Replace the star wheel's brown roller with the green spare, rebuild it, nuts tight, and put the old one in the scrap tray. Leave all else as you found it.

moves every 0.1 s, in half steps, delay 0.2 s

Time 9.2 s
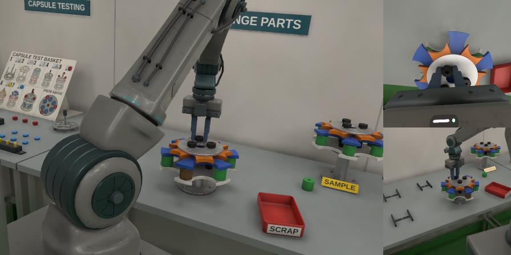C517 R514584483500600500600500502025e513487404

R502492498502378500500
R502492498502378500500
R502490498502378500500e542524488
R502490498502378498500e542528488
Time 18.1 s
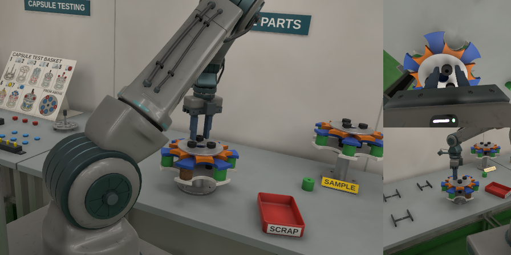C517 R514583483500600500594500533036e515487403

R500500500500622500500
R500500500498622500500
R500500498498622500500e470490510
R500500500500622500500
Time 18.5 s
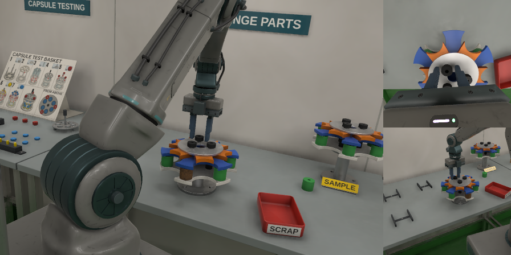C517 R514583483500600500585500447036e506484405

R500502500500622500500
R500500500498622502500
R500500500498622502500
R500500498500622500500
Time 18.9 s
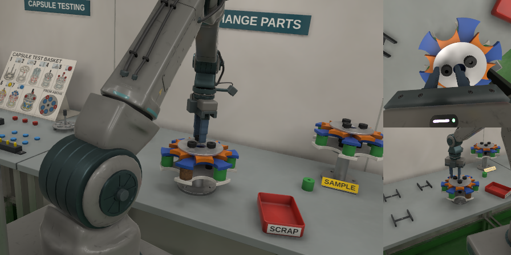C517 R514583483500600500512500401036e500482407

R500502498500622498500e472496508
R500500500498622500500
R502500500498624500500
R500500500500614500500
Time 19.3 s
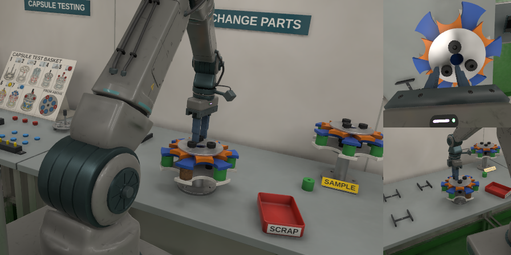C517 R514583483500600500430500429036e493481409

R498500500500572500500
R500500500500528500500
hold
hold
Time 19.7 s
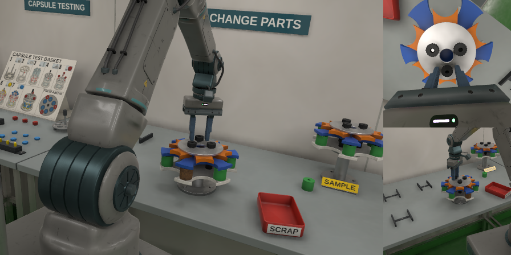C517 R514583483500600500401500487036e489481411

R500500498500498500464
hold
hold
hold
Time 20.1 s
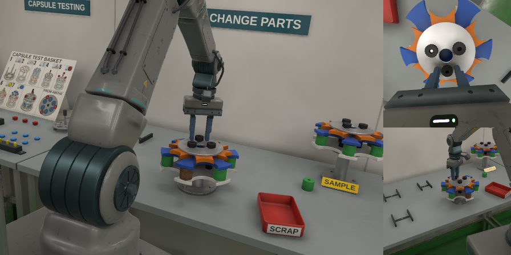C517 R514583483500600500401500487025e489481411

R500500500500492500500
R500500500500450500500
R500498500500406500500
R500498500502382500500e534502488
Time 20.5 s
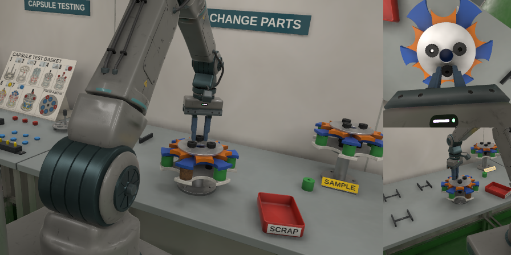C517 R514583483500600500404500473025e490481411

R500498500502378500500
R500498500502378500500
R500498500502378500500
R500496500502378500500
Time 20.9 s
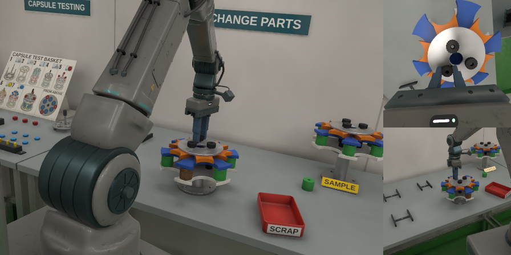C517 R514583483500600499459500409025e497482409

R500496500502378500500e536504486
R500496498502378500500
R500496498504378500500
R500496498502378500500
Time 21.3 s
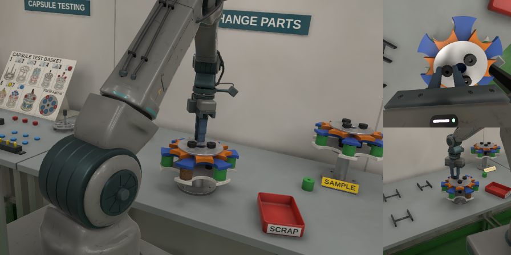C517 R514583483500600499535499406025e502483407

R500494498502378500500e538512486
R500494498502378500500
R500494498502378500500
R500494498502376500500
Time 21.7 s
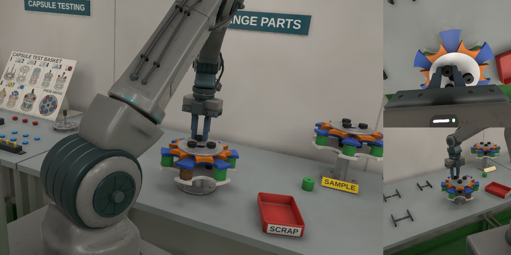C517 R514584483500600500598499480025e511486404

R500494498502376500500
R502492498502378500500e542522488
R502492498502378500500e544524488
R502492498502378500500e540524488
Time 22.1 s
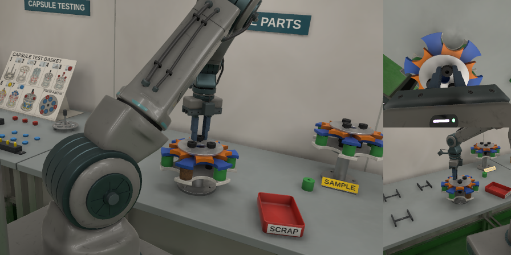C517 R514584483500600499577500564025e519490402

R502492498502378498500e538524490
R502490500504378498500e538526490
R504490500504378498500e536528490
R504490500504378498500e534530490
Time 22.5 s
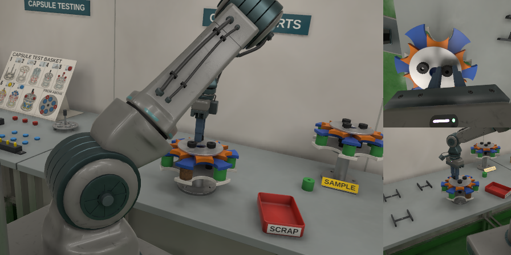C517 R513584483500600499498501600025e527496401

R504490500504386498500e532528492
R504490500504428500500
R504490500504472500511
hold
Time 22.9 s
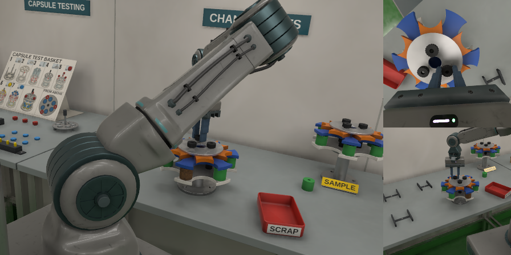C517 R513584483500600499430501572025e534502400

hold
R498502502500502500500
R498502502500510500500
R498500500500550500500
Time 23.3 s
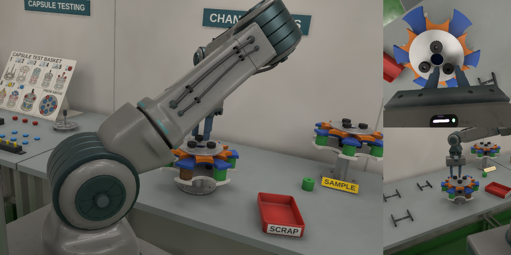C517 R514583483500600500429500570036e534501399

R498500498498594502500
R496500500498616502500
R498502500498622502500e466470506
R500500500498622502500
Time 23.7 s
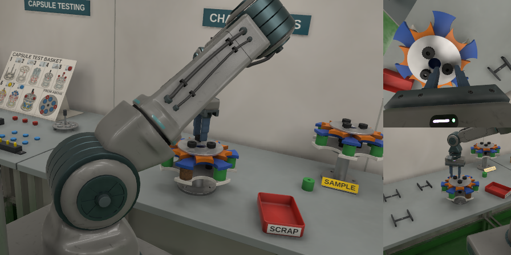C517 R514583483500600500478500598036e529496400

R502500500498622502500
R500500500498622500500
R500500500500622500500e462476506
R500500498500622500500
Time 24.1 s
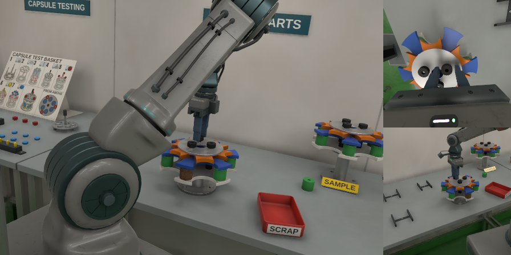C517 R514583483500600500553500585036e523492401

R500502498498622502500
R498500500498622502500
R500500500498622500500e468486510
R502500500498622500500
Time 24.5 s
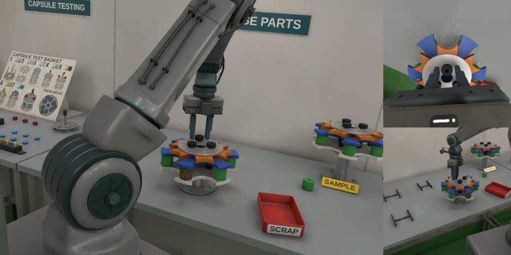C517 R514583483500600500600500500036e512486404

R502502500500622502500
R500502500500622500500
R498500498498622500500
R498500498498622500500
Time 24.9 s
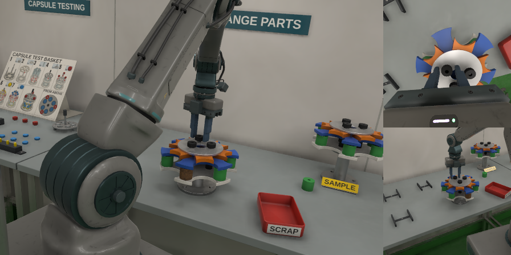C517 R514583483500600500563500422036e505483406

R502500500500622500500e472494508
R502500500500622500500
R500502500500622500500
R498500500500622500500
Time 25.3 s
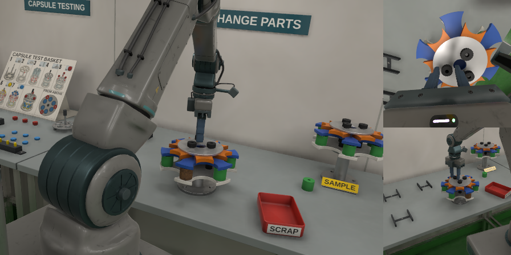C517 R514583483500600500478500402036e498482408

R500500498500622500500
R502500498500622500500e476498508
R500500500500614500500
R500500500500574500500
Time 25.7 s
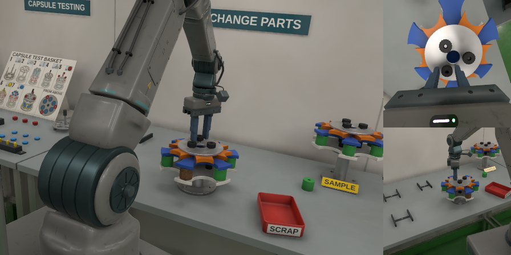C517 R514583483500600500410500456036e491481410

R500500500500528500500
hold
hold
R500500500500500500464
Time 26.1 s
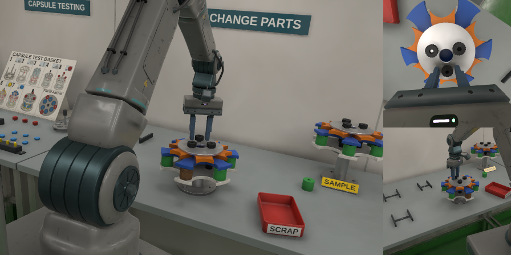C517 R514583483500600500401500487036e489481411

hold
hold
hold
R500500500500472500500
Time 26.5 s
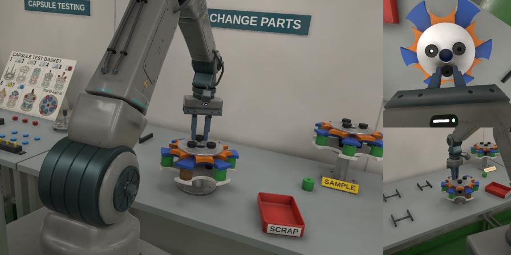C517 R514583483500600500401500488025e489481411

R500500500500424500500
R500498500500390500500
R500498500500380500500
R500498500500378500500
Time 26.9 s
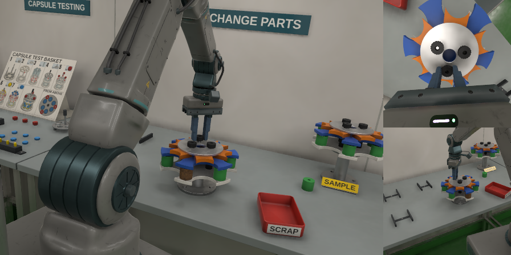C517 R514583483500600500417500444025e492481410

R500498500502378500500e536504488
R500498500502378500500
R500496500502378500500
R498496498502378500500
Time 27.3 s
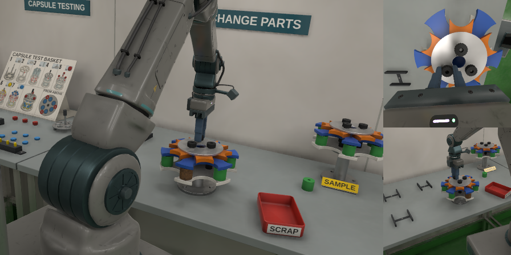C517 R514583483500600500491500400025e499482408

R498496498502378500500
R498496498502376500500e538510486
R500496498502376500500
R500494498502378500500
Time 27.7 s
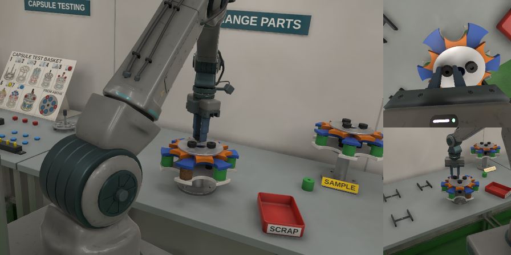C517 R514583483500600499572499431025e506484406

R500494498502378500500
R500494498502378500500
R500494498502378500500e542518486
R500492498502378500500
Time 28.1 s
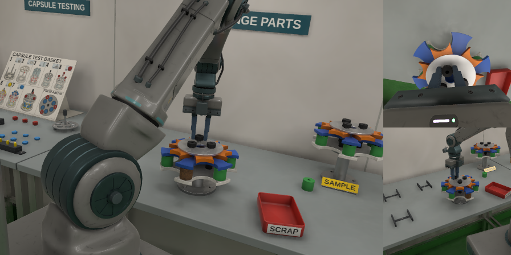C517 R514583483501600500599499514025e513487404

R502492498502378500500
R502492498502378500500
R502492498502378500500
R502490498502378498500e540528490
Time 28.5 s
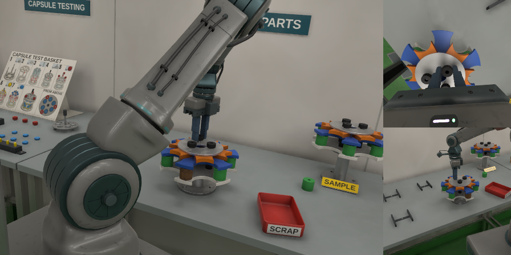C517 R514584483500600499551501586025e522492402

R504490500504378498500
R504490500504378500500
R504490500504378498500
R504490500504404498500
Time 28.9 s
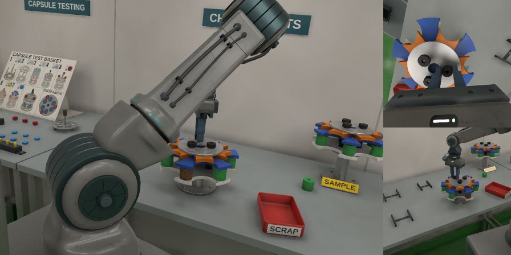C517 R513584483500600499465501594025e530498400

R504490500504452500500
R504490502504488500510
hold
hold
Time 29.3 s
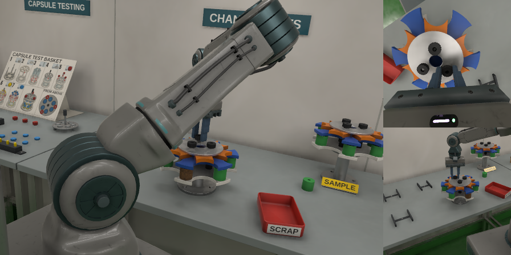C517 R514583483500600500429500570035e533501400

R498502500500500500500
R498502498498526500500e496496502
R498500498498574500500
R496500500498610502500
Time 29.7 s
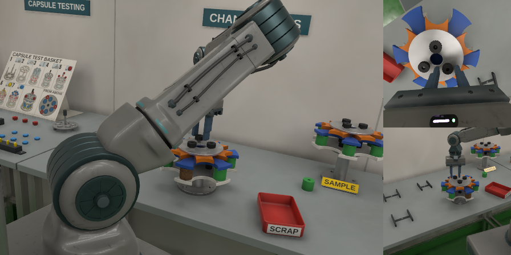C517 R514583483500600500434500575035e533501399

R498500502500620502500e466470504
R500502500500622502500
R502502498498622502500
R500500500498622502500
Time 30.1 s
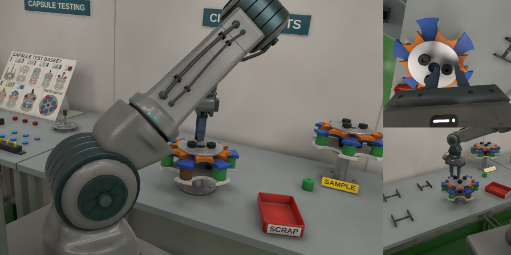C517 R514583483500600500511500599035e526494400

R500500500498622500500e464476508
R500500500498624500500
R500500500498622502500
R498500500498622502500
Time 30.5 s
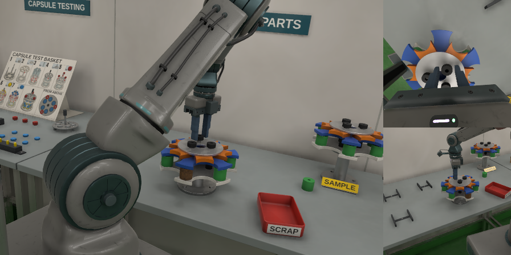C517 R514583483500600500585500553035e518489402

R500500498498622500500e466484508
R500500498498622500500
R500500500500622500500
R500502500500622500500
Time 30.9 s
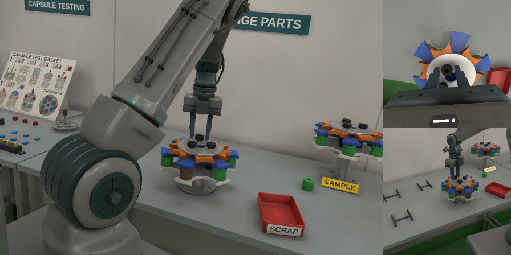C517 R514582483500600500594500467035e510485404

R500502500500622502500
R500500500500622502500e472492510
R500500500498622500500
R500500500498622500500
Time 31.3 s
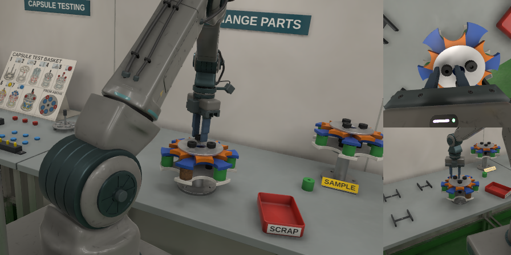C517 R514583483500600500533500406035e502483406

R500500500498622500500
R500500498500622500500
R500500498500622500500e474496508
R500500500500622500500
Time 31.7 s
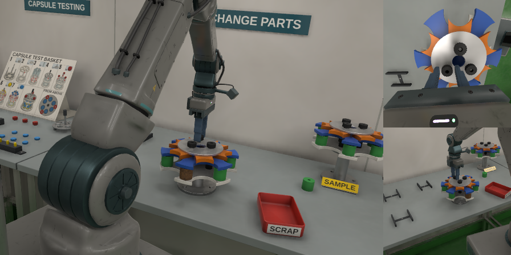C517 R514583483500600500447500415035e495481409

R502502500498622500500
R500502500500596500500
R500500500500548500500
hold
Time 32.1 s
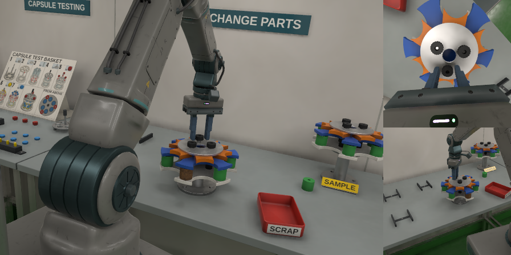C517 R514583483500600500402500482035e490481411

hold
hold
R500500498500500500464
R500500498
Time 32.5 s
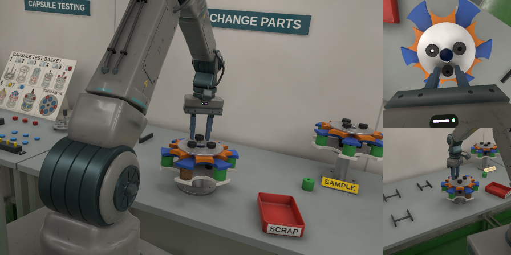C517 R514583483500600500401500487035e489481411

hold
hold
R500500500500474500500
R500500500500426500500
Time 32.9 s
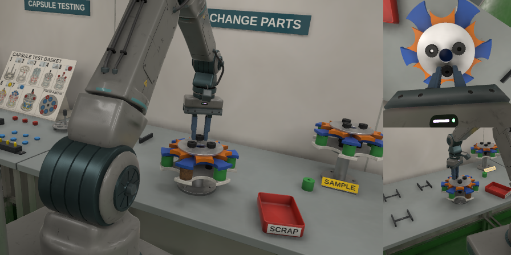C517 R514583483500600500401500487025e489481411

R500498500500390500500
R500498500502378500500e536502486
R500498500502378500500
R500498500502378500500
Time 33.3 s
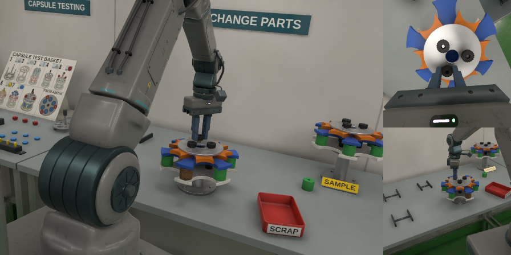C517 R514583483500600500431500427025e494481409

R500498500502378500500
R500496500502376500500
R498496500502376500500e536506486
R498496498504378500500
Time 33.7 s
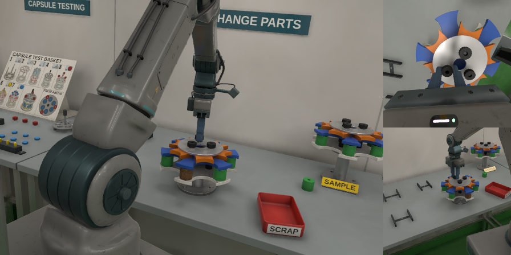C517 R514583483500600499514499401025e501482407

R498496498504378502500
R500496498502378500500
R500494498502378500500
R500494498502378500500e540514486
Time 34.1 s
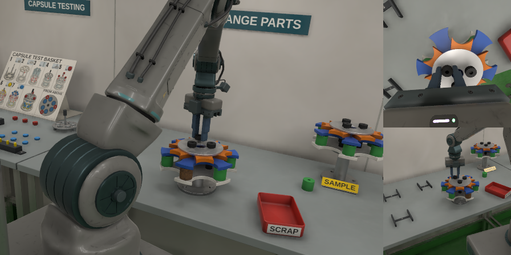C517 R514583483501600500586499449025e508484405

R500494498502378500500
R500494498502378500500
R500494498502378500500
R502492498502378500500
